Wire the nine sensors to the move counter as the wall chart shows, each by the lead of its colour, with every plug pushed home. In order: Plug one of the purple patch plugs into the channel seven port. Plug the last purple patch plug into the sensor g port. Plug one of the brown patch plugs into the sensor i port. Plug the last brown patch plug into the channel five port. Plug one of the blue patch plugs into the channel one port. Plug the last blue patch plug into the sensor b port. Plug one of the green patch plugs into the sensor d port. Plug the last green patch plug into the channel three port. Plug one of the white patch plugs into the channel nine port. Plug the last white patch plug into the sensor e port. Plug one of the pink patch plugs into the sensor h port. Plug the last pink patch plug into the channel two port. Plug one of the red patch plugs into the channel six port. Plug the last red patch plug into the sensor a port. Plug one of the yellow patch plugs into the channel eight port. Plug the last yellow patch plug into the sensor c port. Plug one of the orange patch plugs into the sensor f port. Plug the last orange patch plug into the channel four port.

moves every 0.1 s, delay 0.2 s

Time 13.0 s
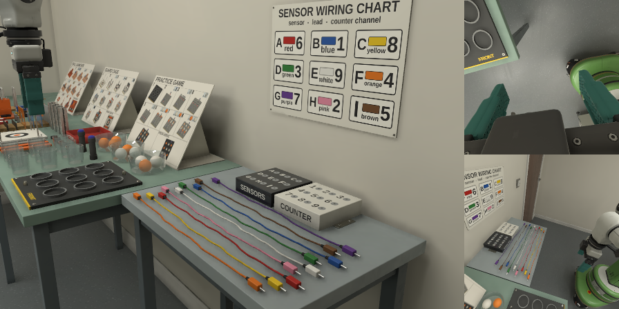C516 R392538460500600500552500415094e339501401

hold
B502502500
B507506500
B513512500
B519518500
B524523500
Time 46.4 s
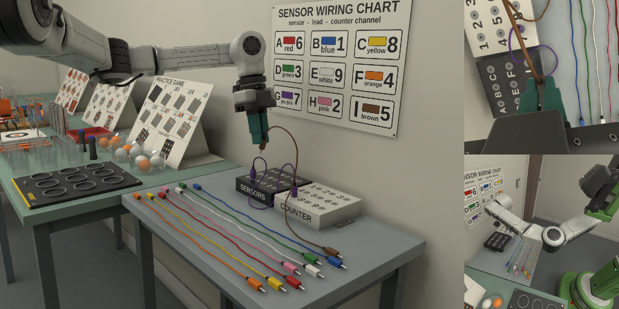C516 R515565493514597480419500441011e426515488

R516510505487499490500
R511519504486499489500
R506527503487500490500
R502532502492500494500
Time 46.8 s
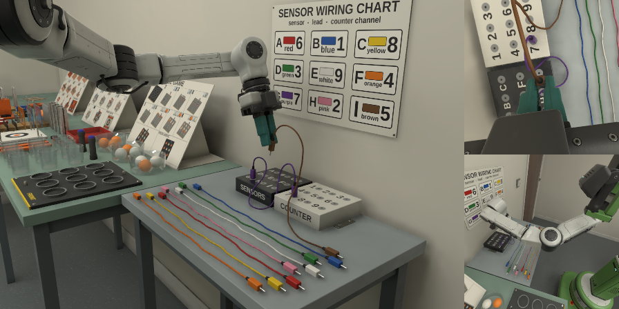C516 R522568495526590464419499441011e430522485

R501533500e503514493
R501528500
R500521501
R499515500
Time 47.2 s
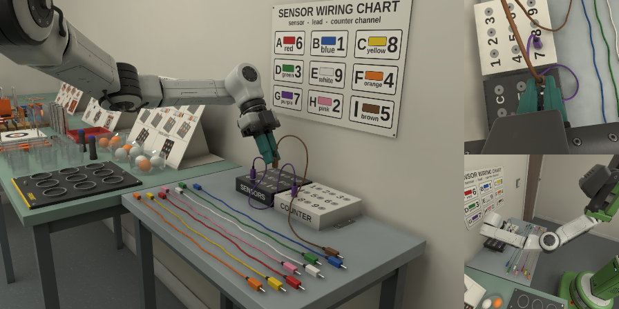C516 R523583495532584455419499441011e432530482

R500510500
R500505500
R500503500
R500503500
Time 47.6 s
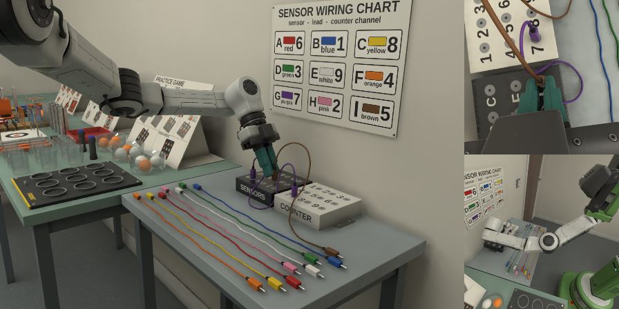C516 R523587495532584456419499441011e433532480

R500505499
R500507499
R500509500
R500511500
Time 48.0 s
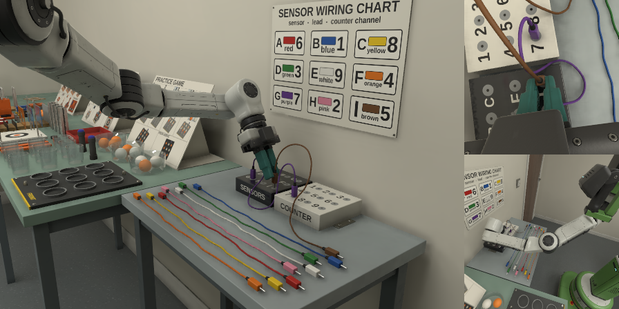C516 R523589495532584456419500441011e433532480

R500511500
R500510500
hold
R500502500
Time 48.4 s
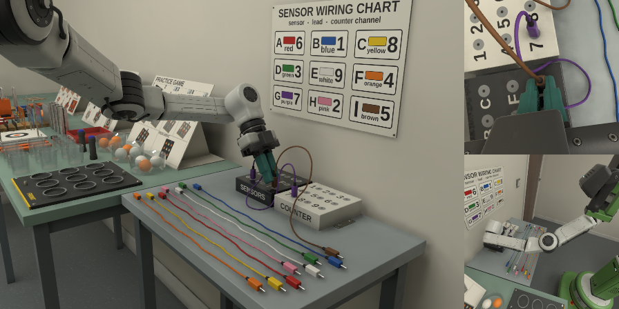C516 R523592495532583455419499441011e434534479

R500499500
R500498500
hold
hold
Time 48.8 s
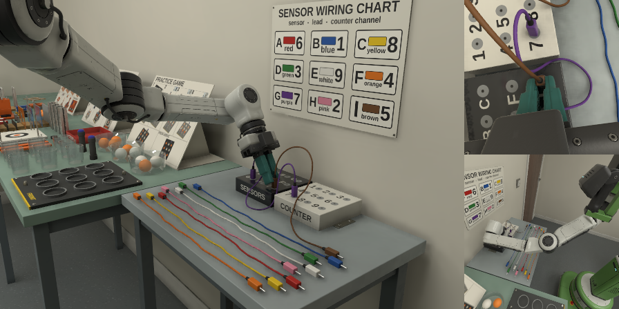C516 R523592495532584456419499441011e434534479

R500498500500500499514
R500498500500500499510
hold
hold
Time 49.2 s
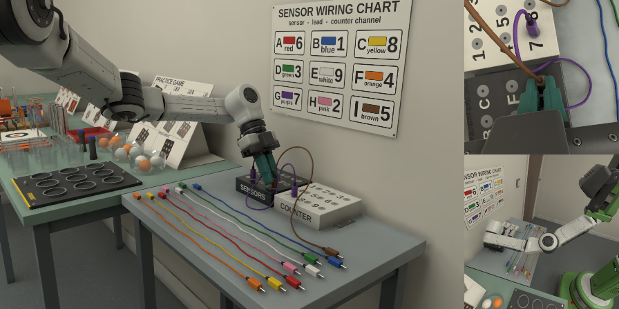C516 R523592495532584456419500441012e434534479

hold
hold
R499495500
R497486502
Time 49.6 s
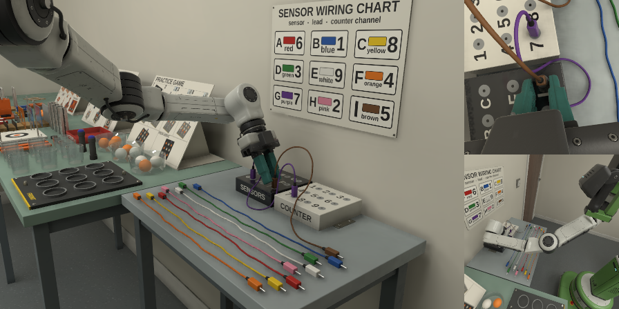C516 R523591495532584456419500441021e434534479

R497474501501497501500e489489507
R497464498501492501500e482488509
R499465494502484502500e475493507
R500474492503474503500e471498505
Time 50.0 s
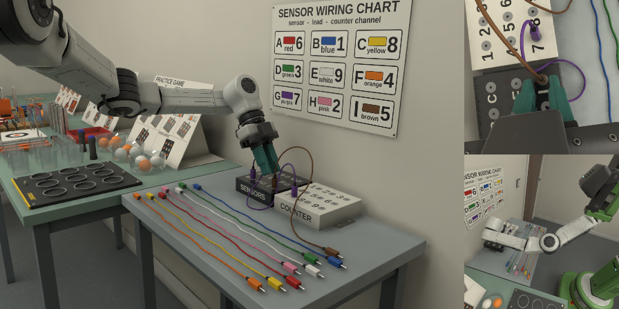C516 R522579495535585460425500434021e429530482

R502482490503467505500
R502485489503465506500
R504488487503465507500
R504489485502465508500
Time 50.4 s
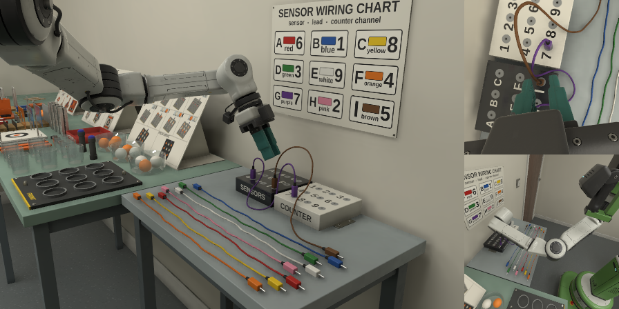C516 R523572491542589483463500407021e418529483

R505490483501465508500e511485506
R506491481500465509500e520483506
R506492480498466510500e528484504
R507494478497466510500
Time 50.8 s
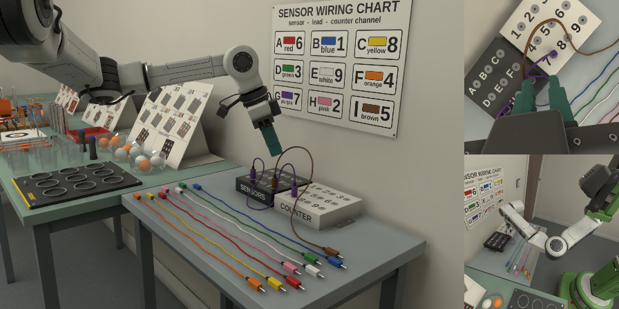C516 R525568483533594504513500401021e422523486

R508496476496466510500
R509497474495466511500
R509499474493466511500
R509500473491466510500e537499489
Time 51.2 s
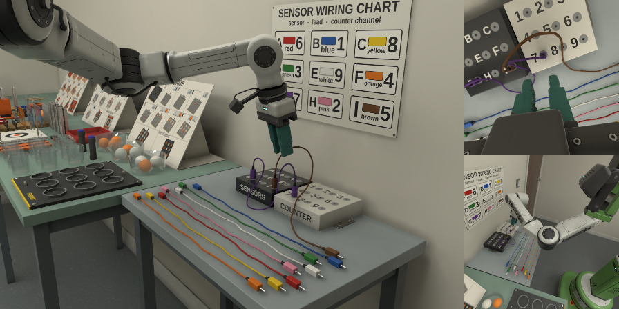C516 R528567475517598510554500416021e438520484

R509502471489467509500
R510503470488468509500
R510506469486468508500
R511508468485469506500
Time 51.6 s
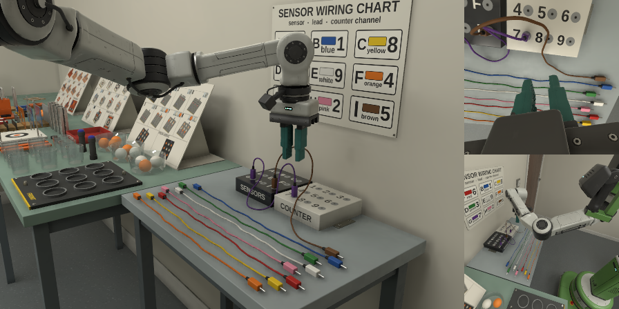C516 R532567463500600499587500451021e452521479

R511509468483469504500
R511511468481470502500e502525486
R511513469480471500500e494529486
R511514470479471498500e487535484
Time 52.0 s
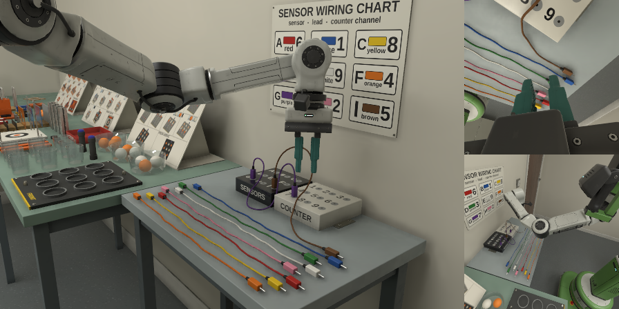C516 R537572447500595470600500500021e457531472

R510516471478472496500e479542481
R509518473478473493500
R509520474477475490500
R508521477477476488500
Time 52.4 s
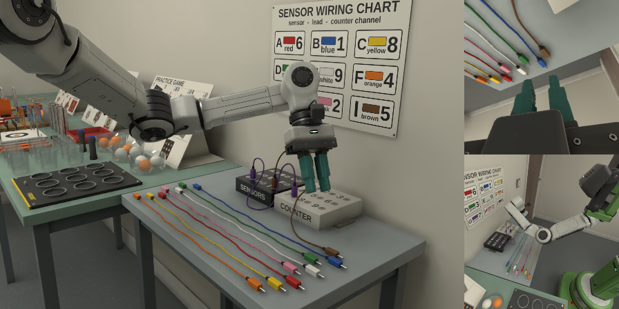C516 R542579435524580446592500540021e449548464

R507523481479479487500
R506525485483484488500
R504524489489490491500
R502520494
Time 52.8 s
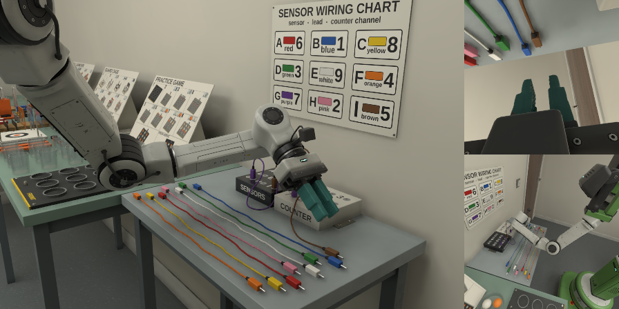C516 R545589428552557436577501564021e436567446

R500513497
R500506499
hold
hold
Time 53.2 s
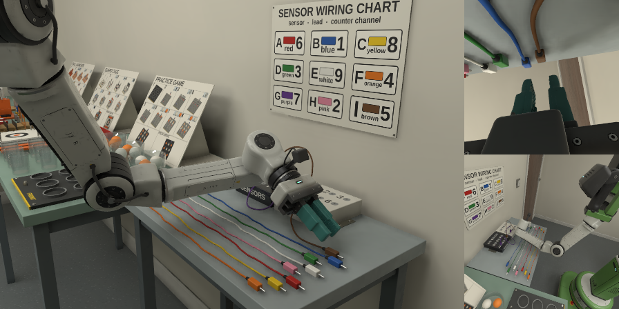C516 R545594426555554436576500565021e434571441

hold
R502505502500501500497
R504511503500503500500
R503515503500503500507e505496506
R501514501e502498502
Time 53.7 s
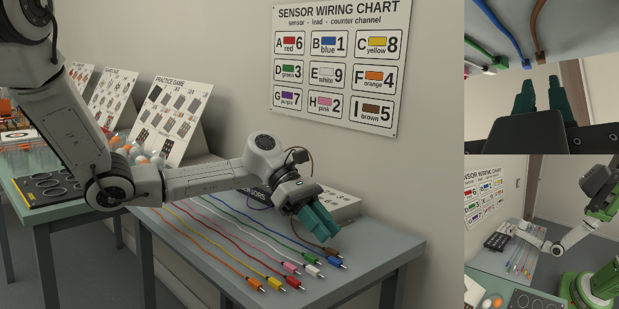C516 R546597427553554435577500564021e436570442

R500511500e500501499
R500507500e500501498
R499504500e499501499
hold
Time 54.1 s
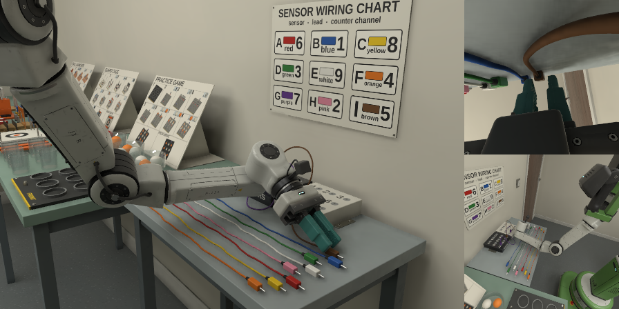C516 R546601427552554434578500563018e436570442

hold
R500499500500500500482
hold
hold
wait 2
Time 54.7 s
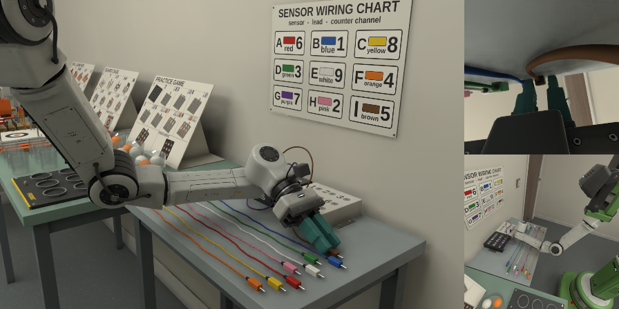C516 R546602428553554435578500563014e436570442

hold
hold
hold
R500491500501500501500
R500480502504500503500
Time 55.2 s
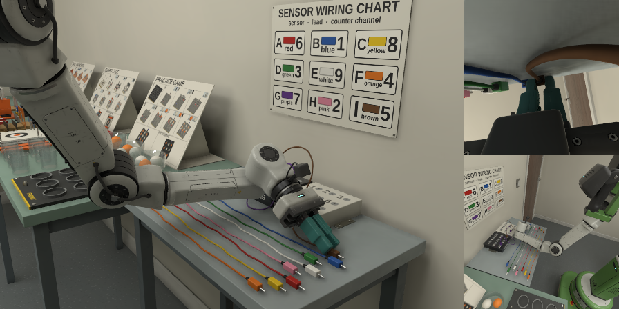C516 R546602428553554435578500563011e436570442

R501464507512501509500
R501452513520501516500
R500449522525501520500
R500453530527501522500e540437550
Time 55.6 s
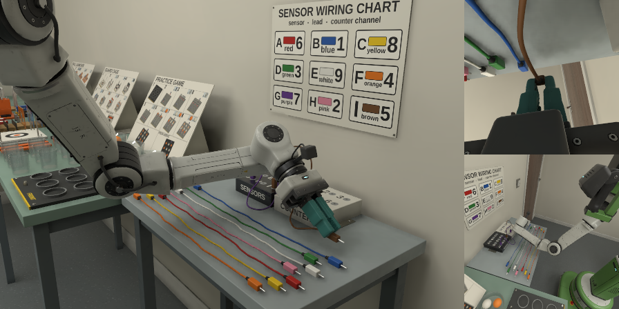C516 R546585432541575448578500562011e440562452

R501460538527502522500e544431541
R500467542528502522500e544432528
R500475545528501521500e541438515
R501481546528501521500e539444505
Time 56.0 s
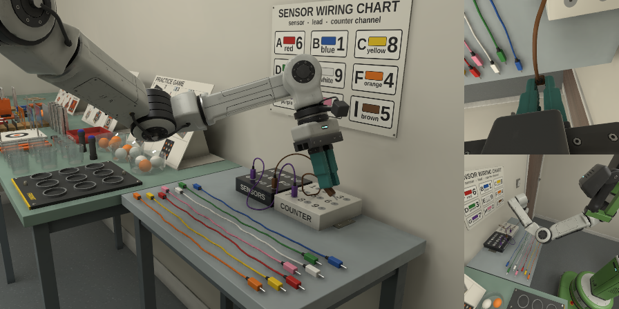C516 R546570448512598483580500560011e457535469

R501488542525501519500e535451499
R501493535522501516500e528457496
R500497527513501509500e517473497
R499499520505501504500
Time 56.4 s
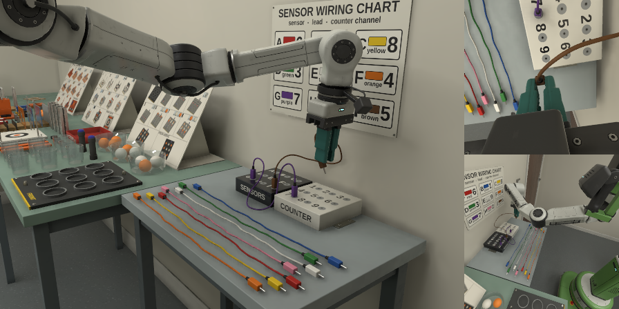C516 R547565465487598518580500559011e472514469

R498501511
hold
hold
hold
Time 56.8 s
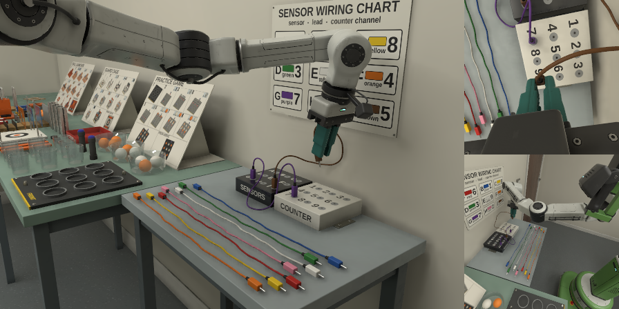C516 R546565468485597519581500559011e473511469

R503499506503500502500
R506499513507500504500
R508504515511500507500
R509510514513500510500
R508517509515500511500
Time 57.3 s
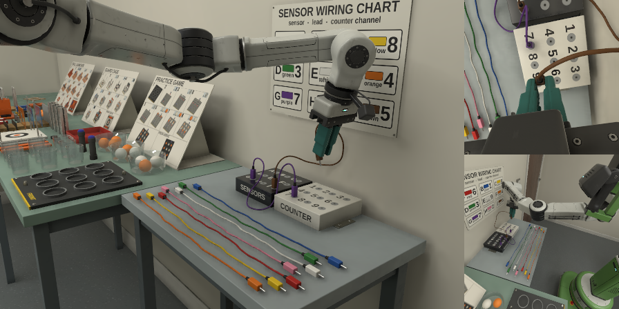C516 R548565472481595526581500559011e478508466

R505525504514500509500
R503531501509500505500
R501533501
R500528501
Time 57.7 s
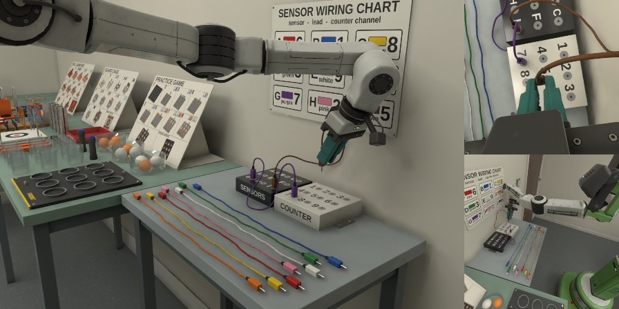C516 R551574475468585543580500560011e489510454

R500521500500501500500
R500514499
R500510499
R500506500
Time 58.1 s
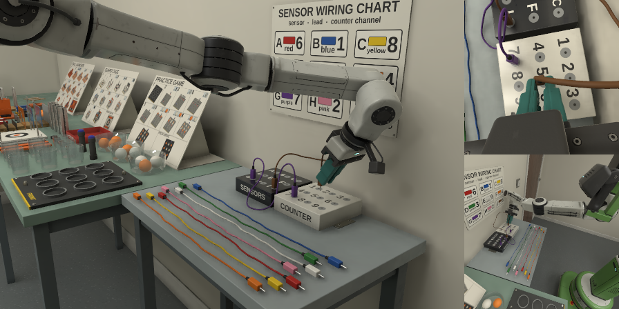C516 R551585476468584544581500559011e490515450

R500503500
R500503500
R500505500
R500507500
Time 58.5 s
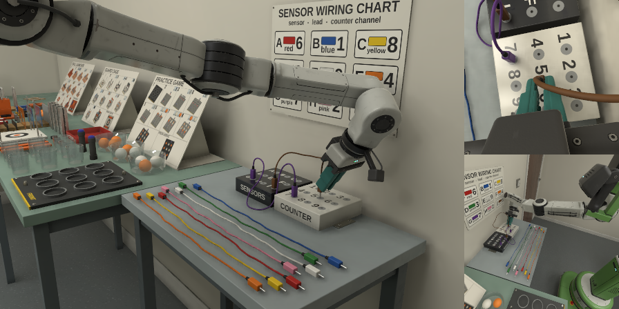C516 R551588476468584544581500559011e490516449

R500509500
R500511500
R500511500
R499510500
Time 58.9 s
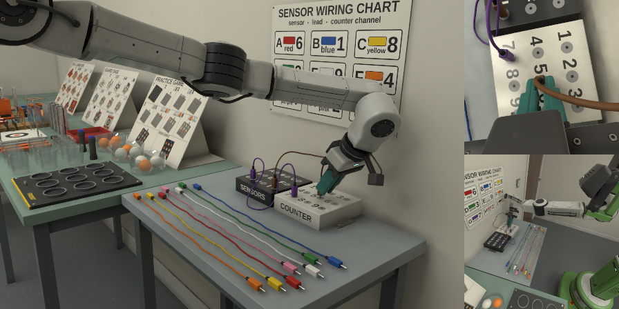C516 R551590476467583544581500559011e491517447

hold
R499503500
R499499500
hold
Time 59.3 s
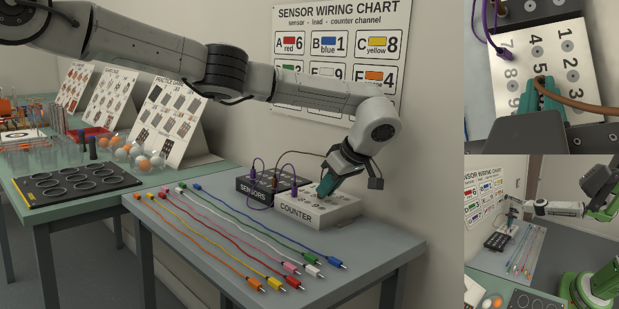C516 R551591476467583545581500559011e491517447

R500498500
hold
hold
R500498500500500500515
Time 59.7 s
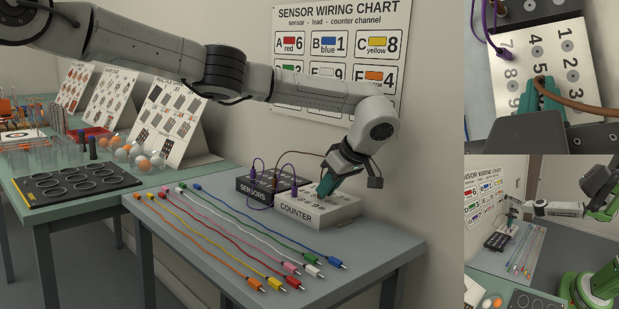C516 R551591476468584544581500559011e491517448

R500498500500500500510
hold
hold
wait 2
R500496498e502495501
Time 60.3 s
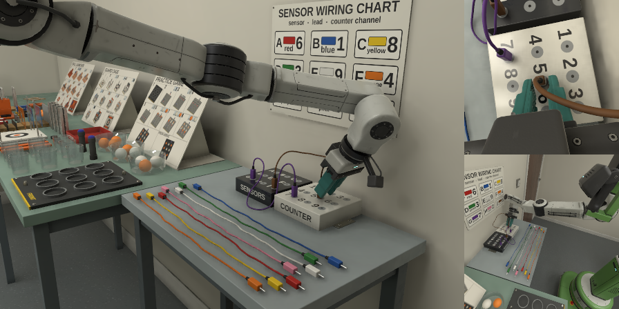C516 R551591476468584544581500559021e491517448

R502487495
R504474489498500498500
R504462478494500495500
R502461469486500491500
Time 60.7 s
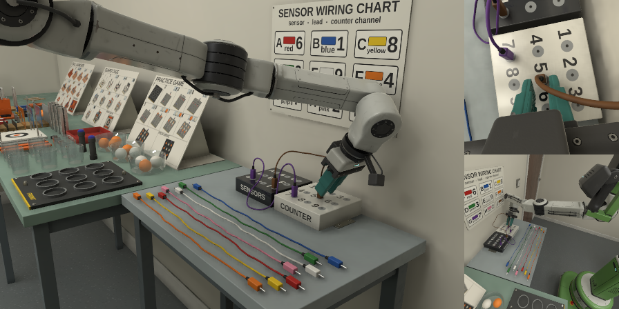C516 R552587474468584544581500559021e490514450

R499470462478500485500
R495482457473501481500
R493491453471501479500e455530529
R492500451470501479500
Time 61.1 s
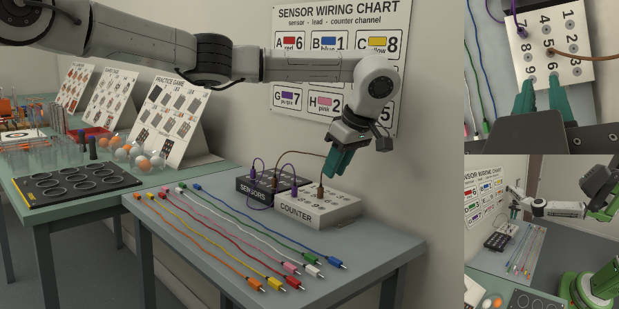C516 R552573460484596523581500558021e478516464

R490507450469501480500
R490512451469501480500
R491516453469500480500e451562486
R491520458469500480500
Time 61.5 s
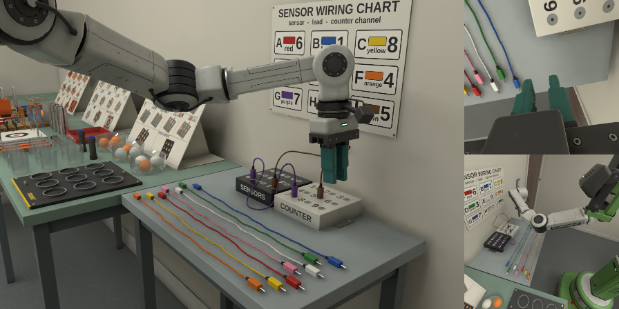C516 R548574437517595475583500556021e459536468

R492524463470501479500
R495527470473501481500
R497530479477500484500
R498528487484500490500
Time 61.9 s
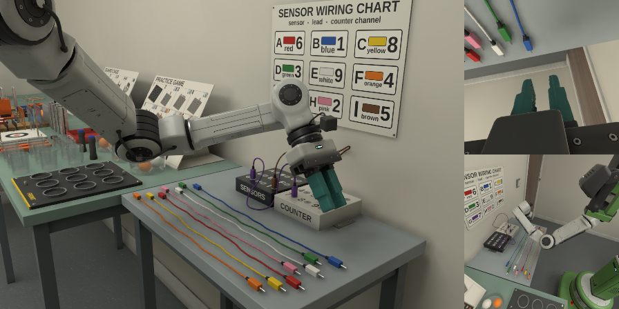C516 R545583423539572442583500556021e440561453

R498523493493500495500
R499515498
R499507499500500500500
hold
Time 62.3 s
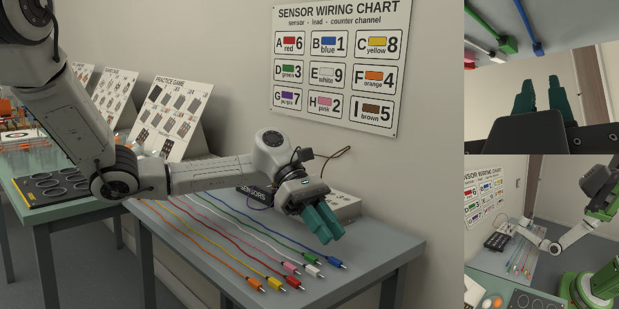C516 R544594418547554430583500556021e436569444

hold
hold
R502505502500497500497
R504511503500495500507
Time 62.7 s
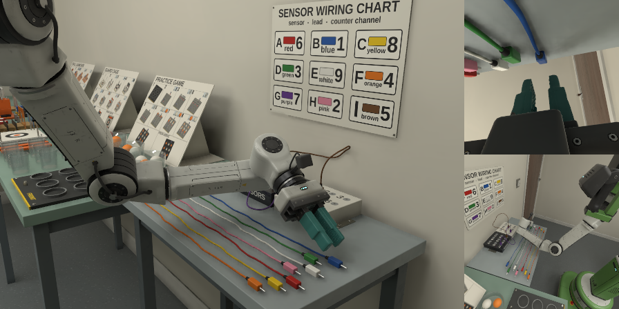C516 R544594418547554430583500556021e436569443

R504514502500496500500e498502497
R502514500
R500511500
R499507499
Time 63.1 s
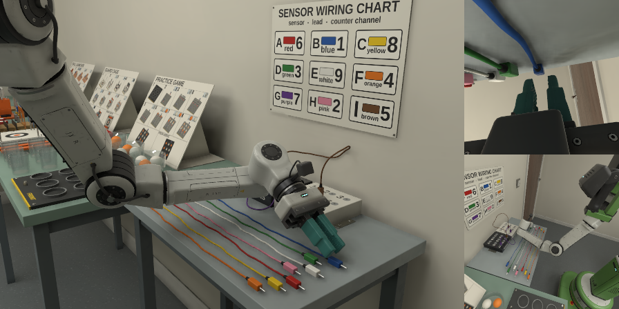C516 R545600419550554433580500560018e435570442

R500503500
R500501500
R500500500
R500500500500500500482
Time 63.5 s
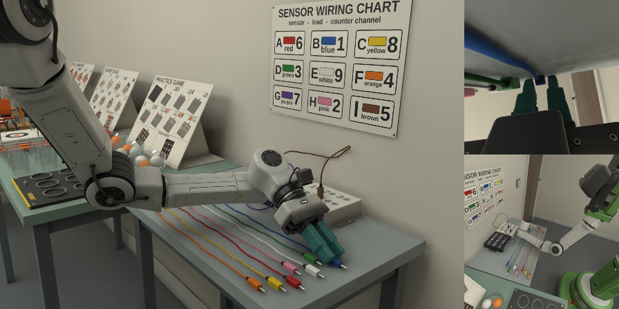C516 R545602419550554433580500560018e435570441

hold
hold
hold
hold
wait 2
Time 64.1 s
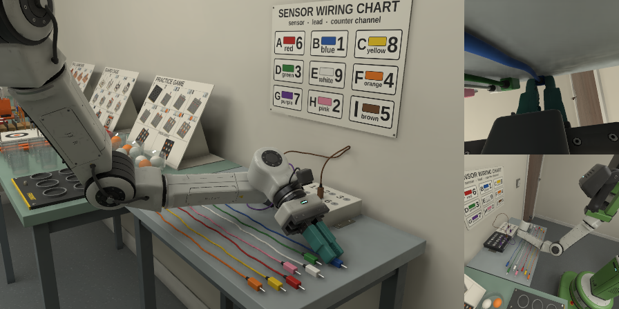C516 R545602419550554433580500560011e435570441

hold
R500491501501501501500
R500481504503504502500
R501470512509512506500
R503462521515520509500
R503458531519524509500
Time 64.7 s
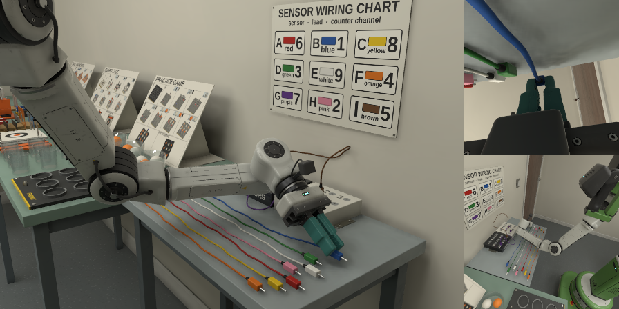C516 R546593422539563433587500550011e439565448

R502458539521526508500e547434542
R501460548522526506500e542432534
R501463553523526504500e536435525
R499468557523526502500e527441518
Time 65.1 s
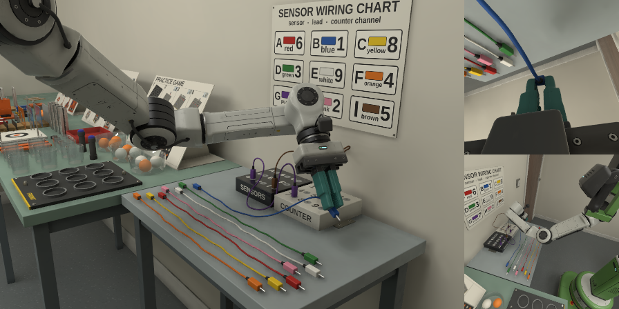C516 R547577437511582444598499519011e458539466

R498471559523526500500
R496476560523526497500
R495480560523526495500
R494484558523525493500
